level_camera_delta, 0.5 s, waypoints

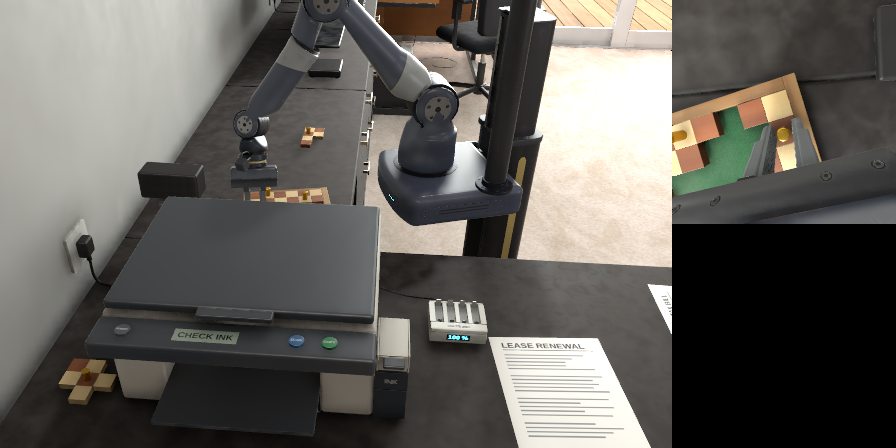R -193 811 1288, 2 94 -35, -99 -1 -11, 21. Base. Camera 855, 0 54 84, 100 0 0

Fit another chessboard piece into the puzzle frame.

R512460548500508500500
